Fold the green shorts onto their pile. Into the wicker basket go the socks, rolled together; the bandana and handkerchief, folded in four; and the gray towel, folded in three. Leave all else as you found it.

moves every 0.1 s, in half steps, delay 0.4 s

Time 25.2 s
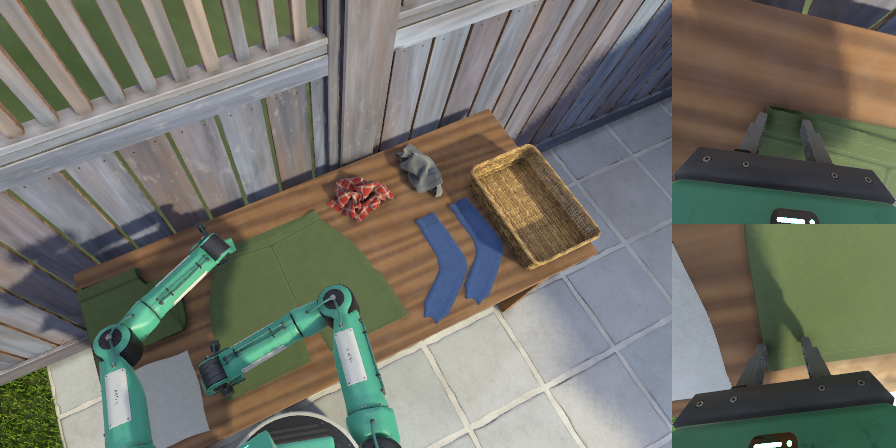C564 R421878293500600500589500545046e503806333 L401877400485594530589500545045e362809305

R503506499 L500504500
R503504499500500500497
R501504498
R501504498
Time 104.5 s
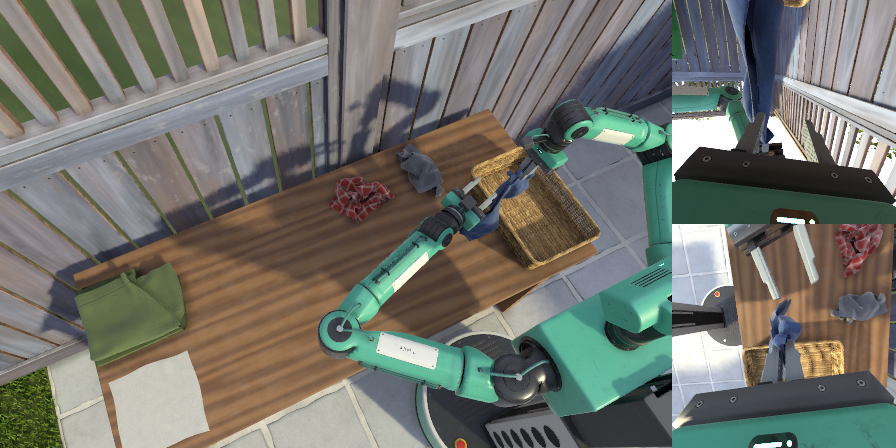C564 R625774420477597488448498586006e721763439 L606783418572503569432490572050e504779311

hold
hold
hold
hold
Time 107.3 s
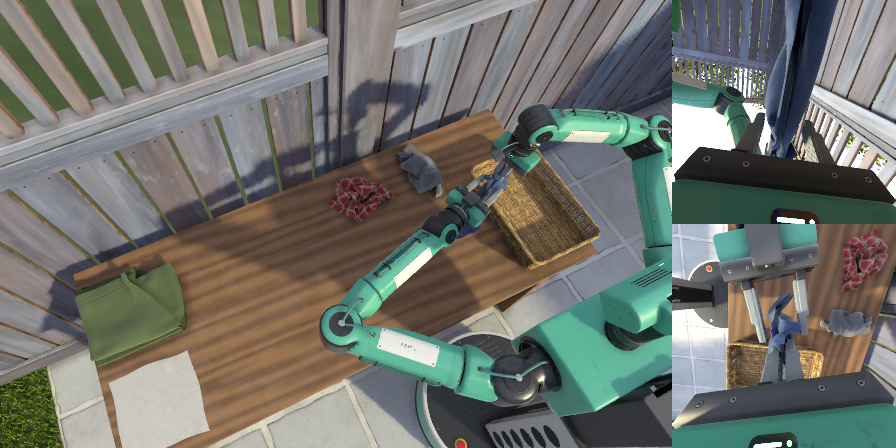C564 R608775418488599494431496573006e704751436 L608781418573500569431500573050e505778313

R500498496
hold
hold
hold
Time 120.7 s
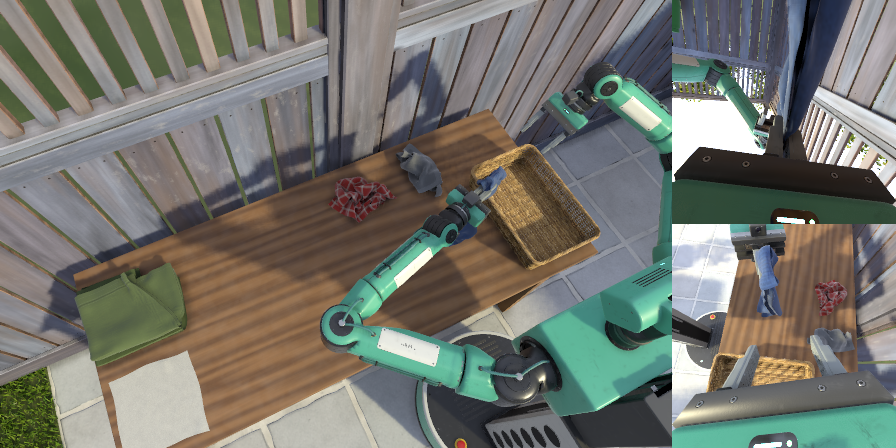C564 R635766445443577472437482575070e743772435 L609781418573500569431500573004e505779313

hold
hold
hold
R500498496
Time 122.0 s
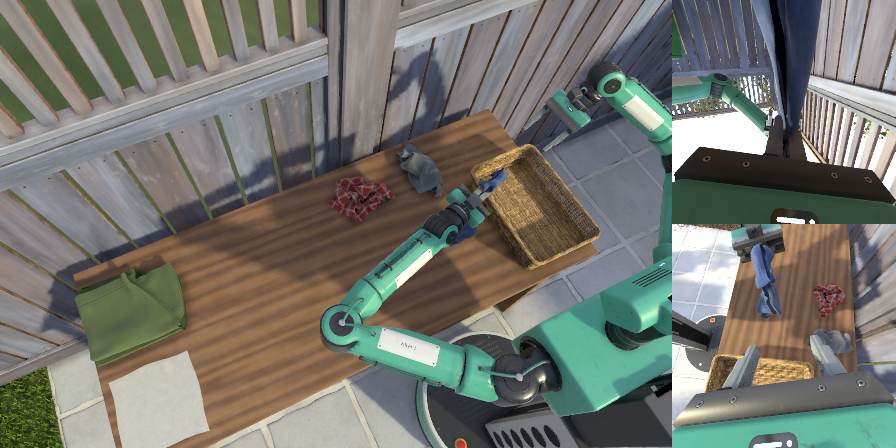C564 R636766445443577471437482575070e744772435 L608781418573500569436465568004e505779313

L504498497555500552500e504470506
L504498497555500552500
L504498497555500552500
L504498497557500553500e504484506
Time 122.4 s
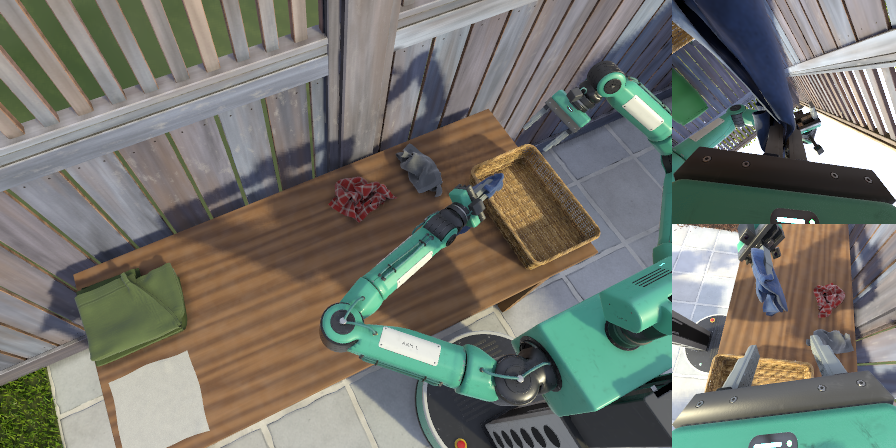C564 R636766445443577471437482575070e743772435 L608781418573500569458421545004e505774313

L504498497555500552500
L503498495555500552500e504482504
L503500495555502552500e504474502
L504498497557502553500e507476508
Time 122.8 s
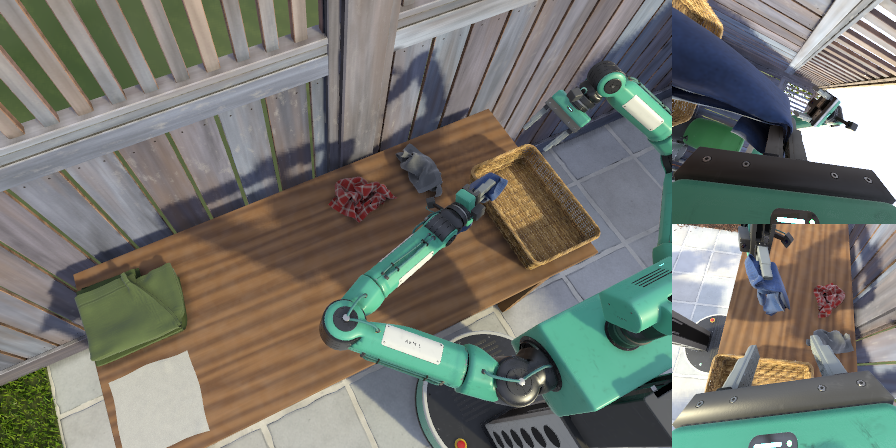C564 R636766445443577471437482575070e743772435 L609781418573500569492401508004e506769313

L504498497555500552500
L504498497555500552500e503488504
L502498496555500552500
L502498496555500552500e503490504
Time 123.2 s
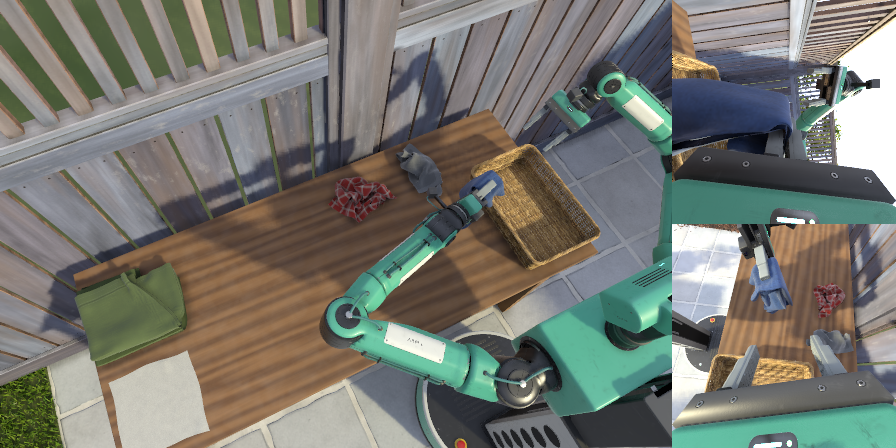C564 R636766445443577471437482575070e743772435 L609781418573499568529410468004e506764313

L502500496555500552500
L504498497556500554500e505488507
L503498499557500553500
L504498497555500552500e503488504
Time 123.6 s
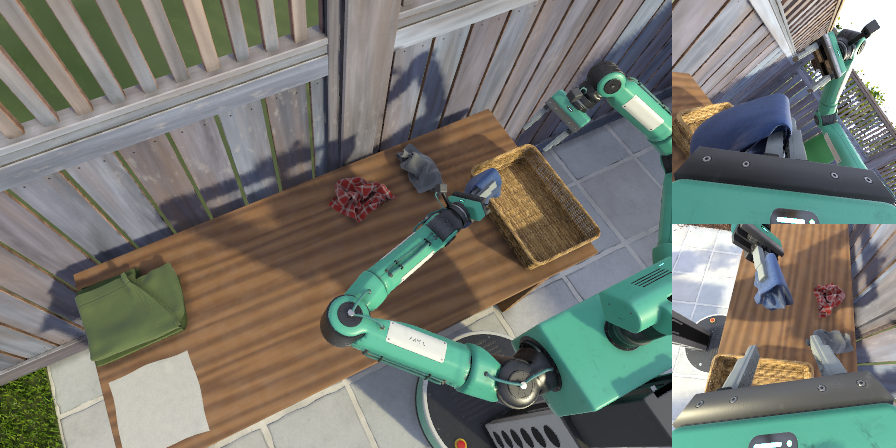C564 R636766445443577471437482575070e743772435 L609781418573500568557445439004e507762313

L502500496555500552500
L502498496557500553500
L501498498555500552500e503490504
L501498498555500552500
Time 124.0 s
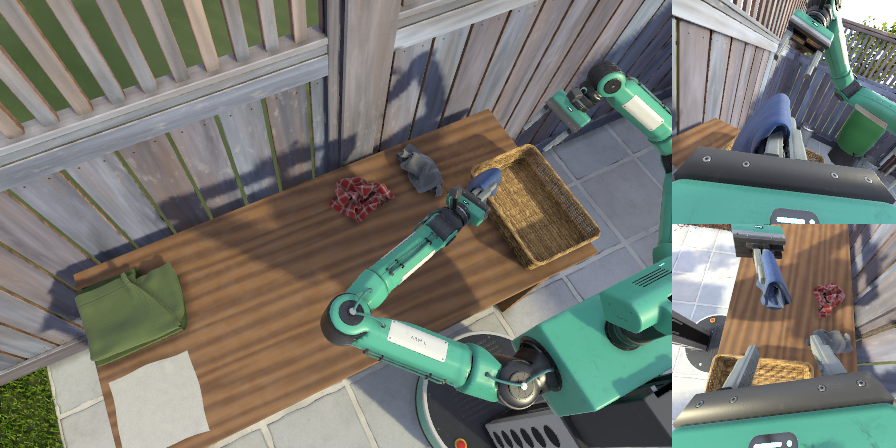C564 R636766446443577471437482575070e743772435 L609781418573500568568497427004e507760314

L502498496555500552500
L502498496555500552500e504488504
L502498496557500553500e501498503
L504498497557500553500
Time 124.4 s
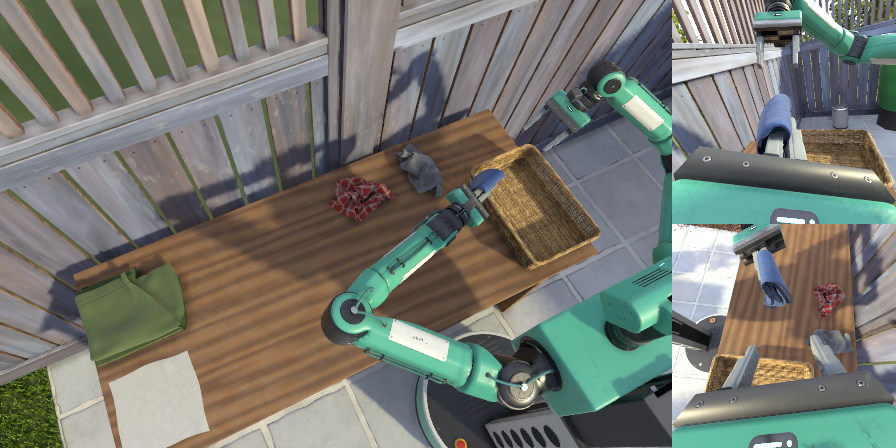C564 R636766445443577471437482575070e743772435 L609781418573500568559551437004e508758314

L501500498555500552500
L501496498555502552500
L502498496551500550500e504490504
L502500496533500532500
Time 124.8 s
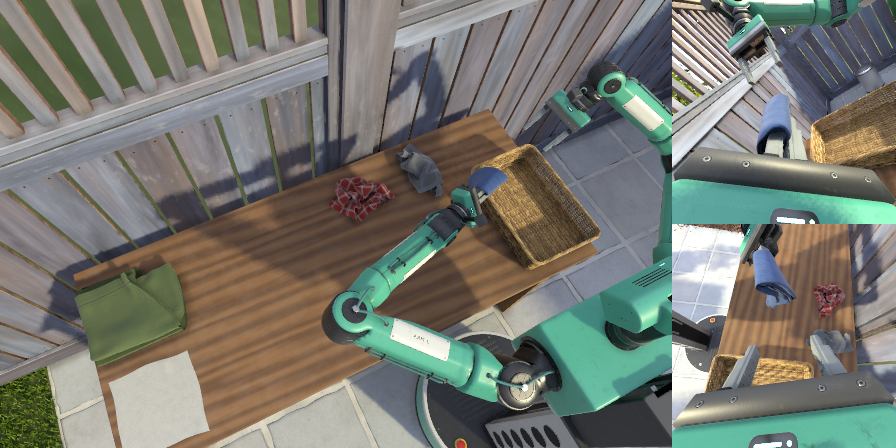C564 R636766445443577471437482575070e743772435 L609781418573500569532588466004e508757314

hold
hold
hold
hold
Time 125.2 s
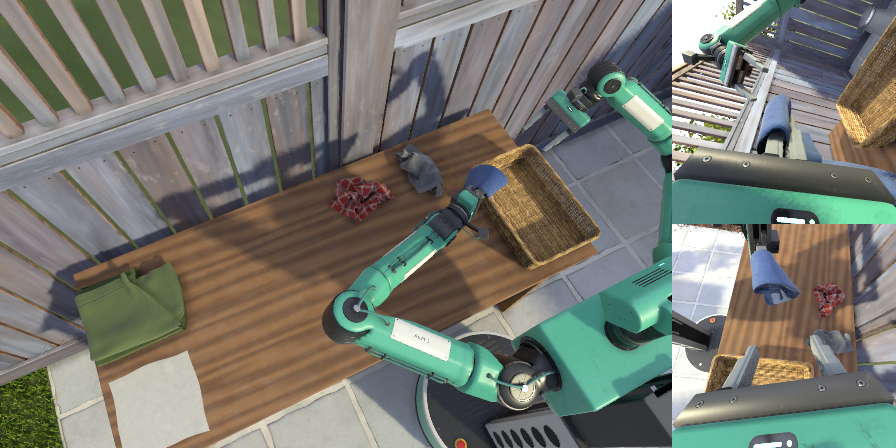C564 R636766445443577471437482575070e743772435 L609781418573501569501600498004e508755314

hold
hold
hold
hold
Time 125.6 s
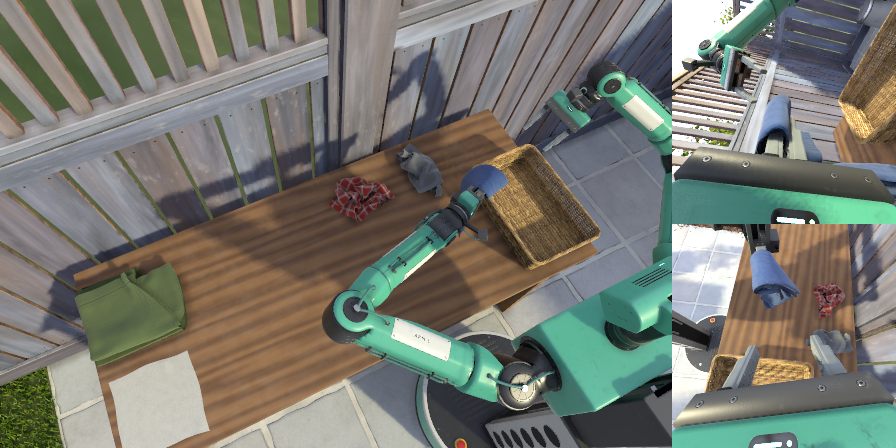C564 R636766446443577471437482575070e743772435 L609781418573501569501600498004e508755314

hold
hold
hold
hold
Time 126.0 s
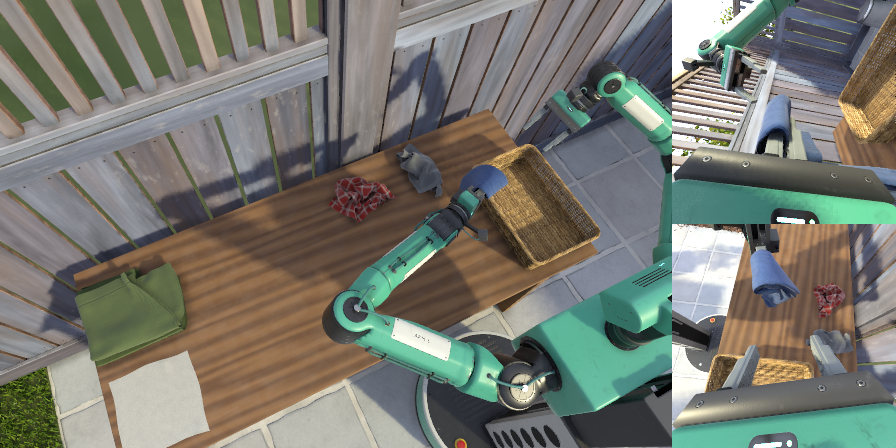C564 R636766445443577471437482575070e743772435 L609781418573501569501600498004e508755314

hold
hold
hold
hold
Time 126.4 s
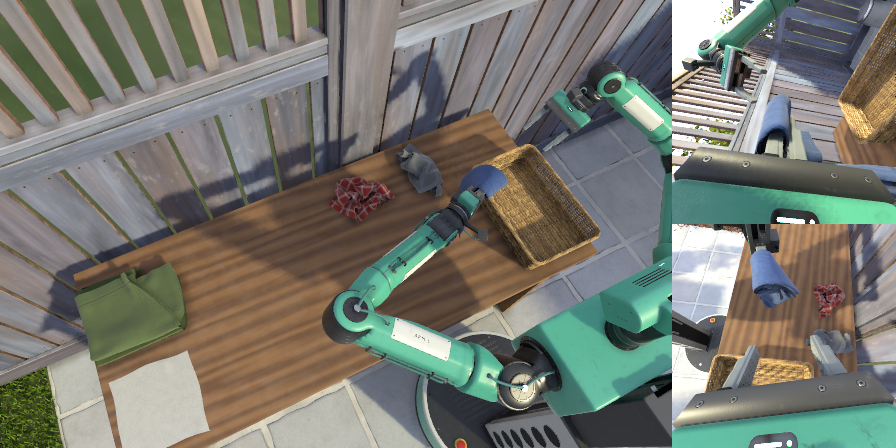C564 R636766445443577471437482575070e743772435 L609781418573501569501600498004e508755314

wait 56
L504498497510500512500
L504498497520500523500
L502500496523502529500
L502500496523502529500e505484503
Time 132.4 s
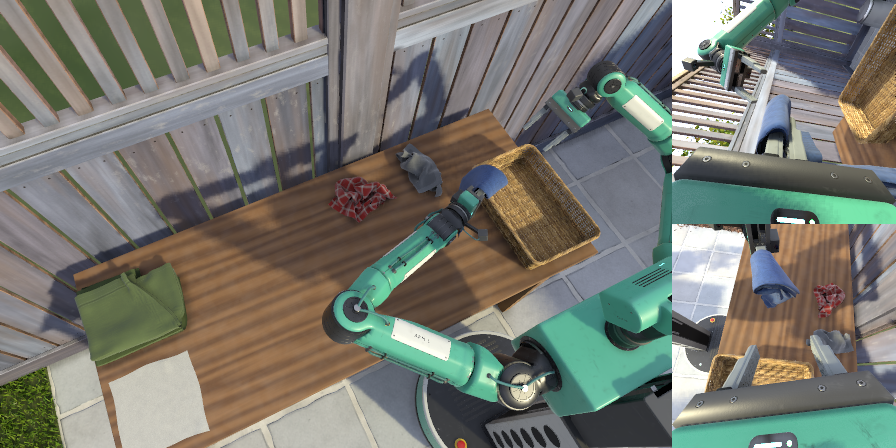C564 R636766445443577471437482575070e743772435 L609781418573501569501600498004e508755314

L501500498523502529500
L501500498522502529500
L501500498522502527500
L502500496524502528500e505488503
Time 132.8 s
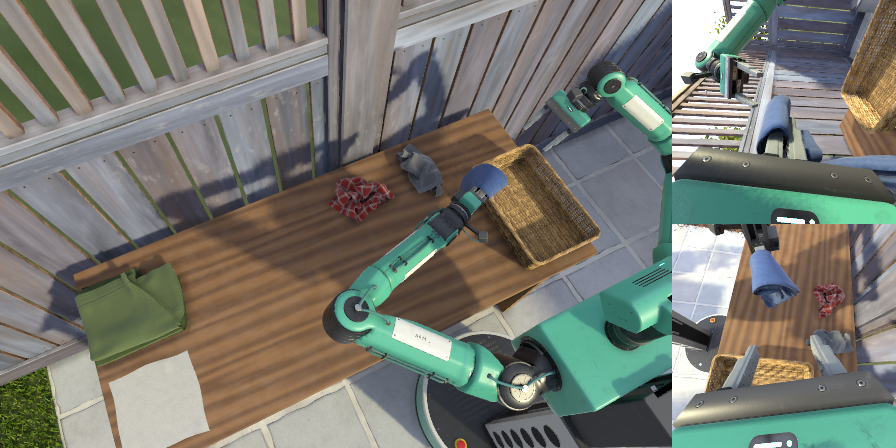C564 R636766445443577471437482575070e743772435 L609781418573503568485598511004e509753314

L502500496524502528500
L502498496522502529500
L502498496522504529500
L502500496522504529500
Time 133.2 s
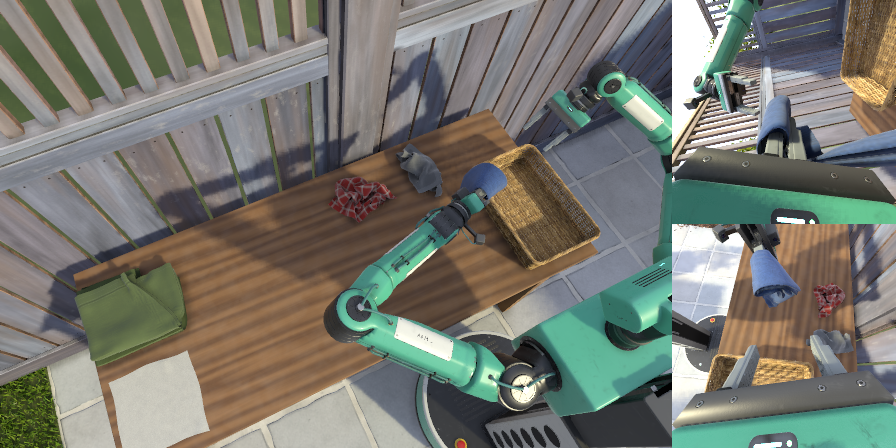C564 R636766445443577471437482575070e743772435 L609782418573507568466590527004e510751314

L501500498522504527500e504488504
L504500497524504528500
L504500497523506529500
L502502496522506529500e505488503
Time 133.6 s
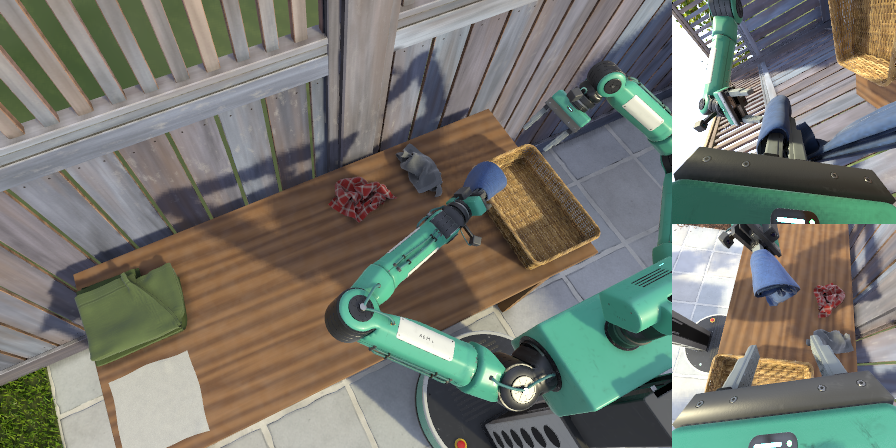C564 R636766445443577471437482575070e743772435 L609782418573511568449575542004e510749313

L502500496522506529500
L502500496522506527500e505490503
L502498496522506527500e507486504
L502500496522506529500
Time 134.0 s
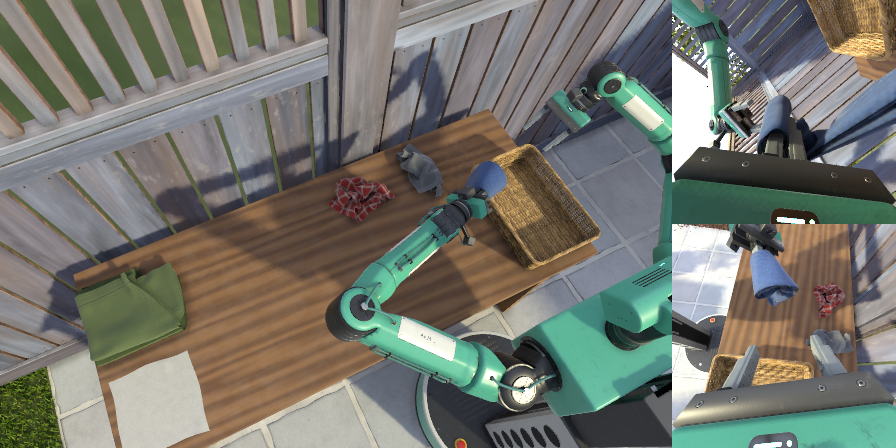C564 R636766446443577471437482575070e743772435 L609782418572515568437555555004e511746313

L504500497523506529500
L503500499522506527500
L501502498522508527500
L502500496522508527500
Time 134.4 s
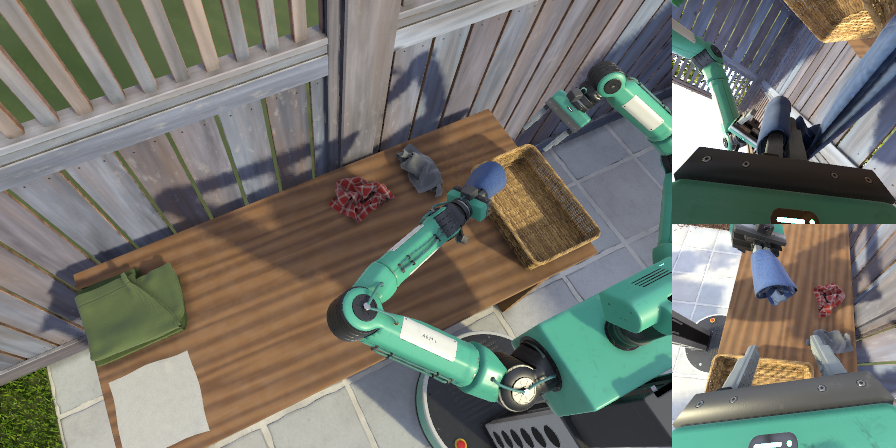C564 R636766446443577471437482575070e743772435 L608782418572518567431533565004e512744313

L502500496522508529500
L502500496521508526500e507484504
L502498496513506518500
hold
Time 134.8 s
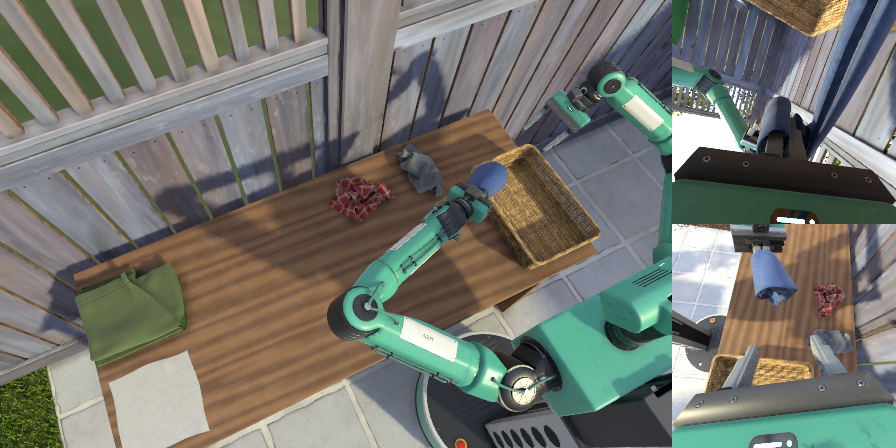C564 R636766446443577471437482575070e743772435 L608783418571521567430511571004e512744313

hold
hold
hold
hold
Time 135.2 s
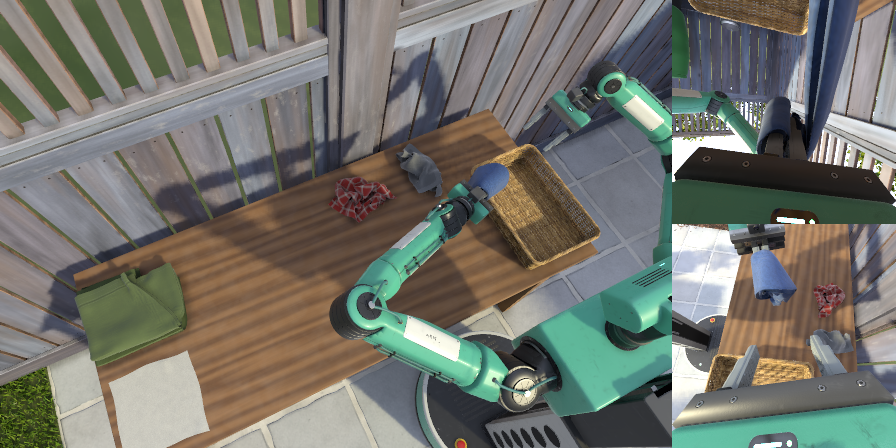C564 R636766446443577471437482575070e743772435 L609783418571525566434488575004e514740313

L499500497
hold
L501498498
hold
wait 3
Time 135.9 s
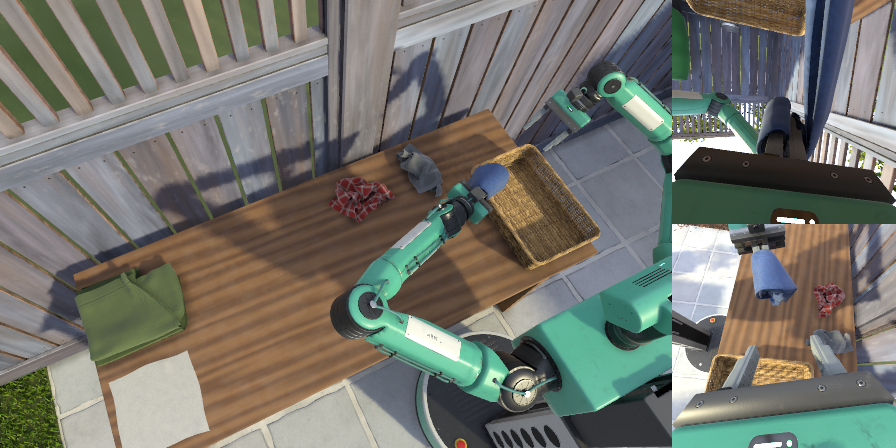C564 R636766446443577471437482575070e743772435 L608783418571525566434489575004e514740313

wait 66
L502498496517506515500
L501498498534512530500e490524502
L499498497540514536500
L499498497540514536500
L502496496539514537500
L502498496539514537500e496514504
L501498498539514537500
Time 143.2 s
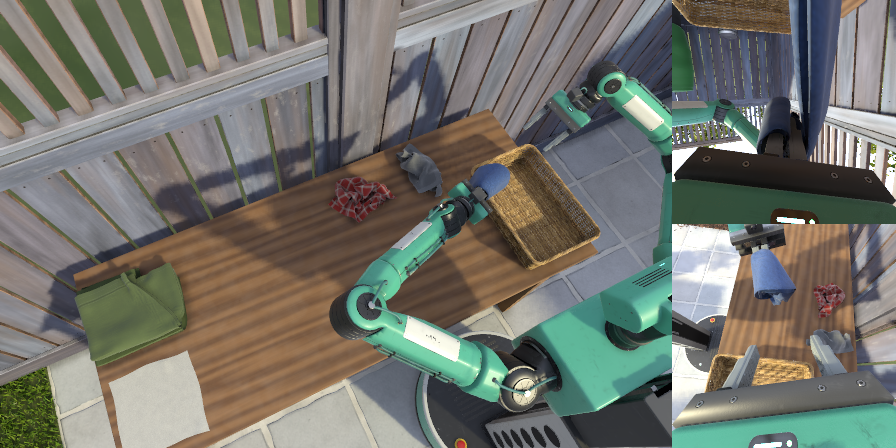C564 R636766445443577471437482575070e743772435 L609783418571525566441468575004e512744313

L500498500541514538500
L501498498541514538500
L502498496541514538500
L500498496539514537500
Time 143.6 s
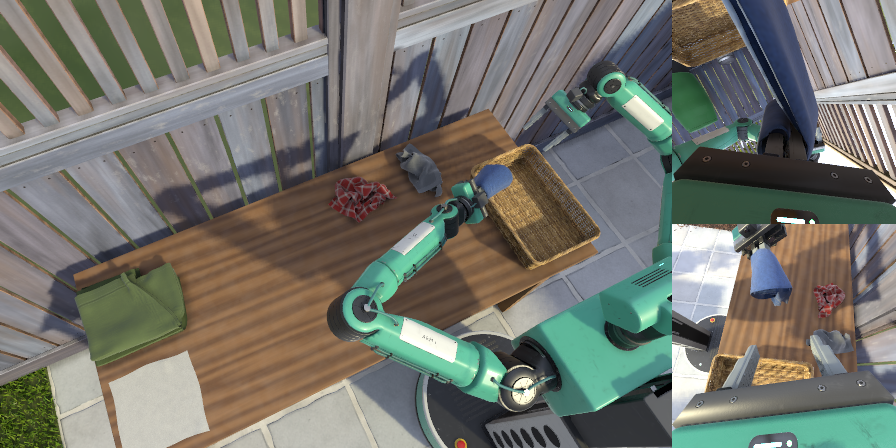C564 R636766445443577471437482575070e743772435 L609783418571525566459438567004e511745313

L499496497539514537500e495516502
L501496498540514536500
L501498498545516540500
L501498498545516540500
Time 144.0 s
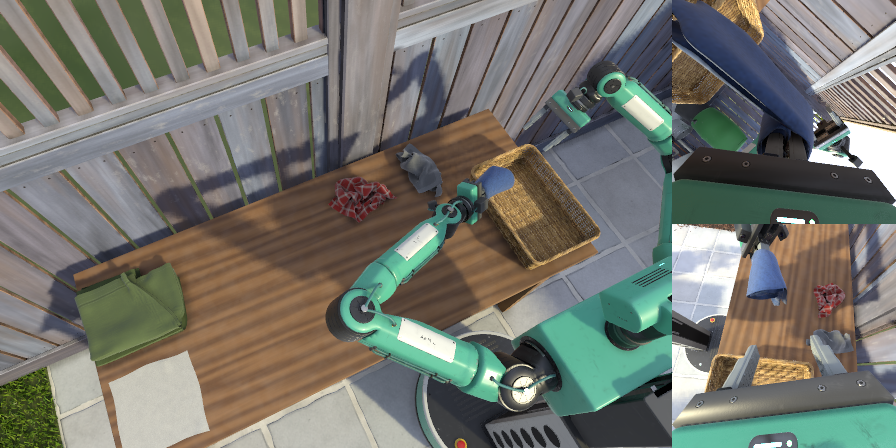C564 R636766446443577471437482575070e743772435 L609783418571525566490411545004e511747313

L501498498541514538500
L502498496541514538500
L502496496539514537500e495516502
L502496496539514537500
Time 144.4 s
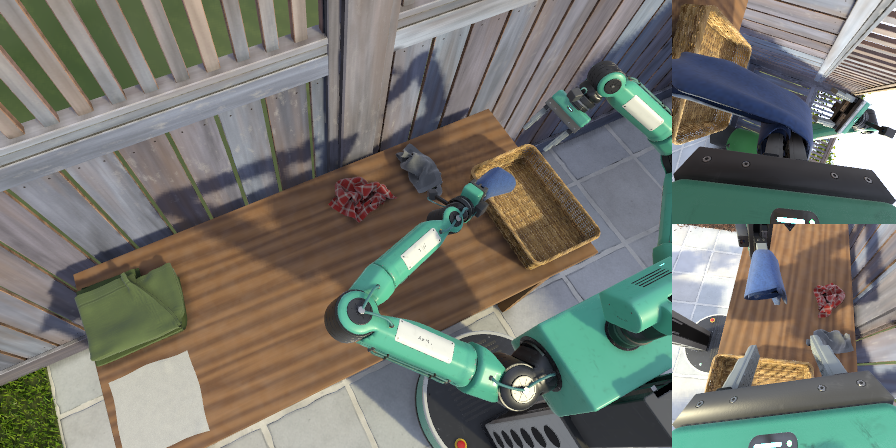C564 R636766446443577471437482575070e743772435 L608783418571525566518403517004e510750313

L501498498539514537500e494524504
L502500496539514537500
L501498498541514538500e491536505
L502498496541514538500
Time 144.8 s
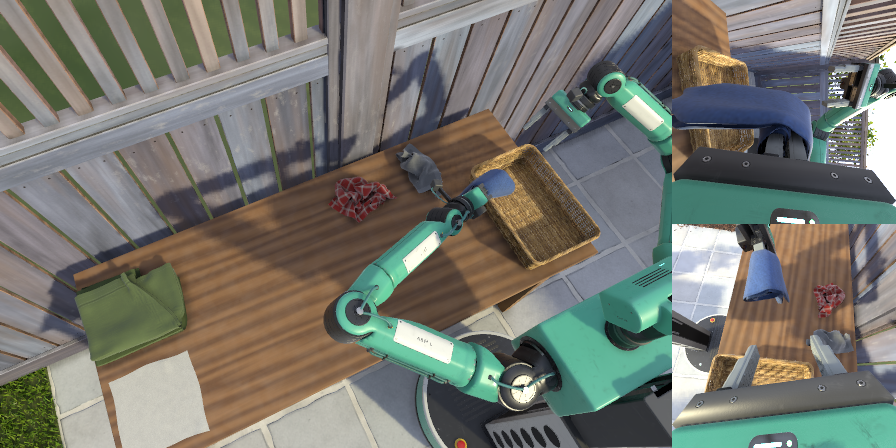C564 R636766445443577471437482575070e743772435 L609783418571525566544411486004e509752313

L500498496541514538500e490552506
L502498496540514536500e488560505
L501498498539512535500e492554507
L501498498532510529500
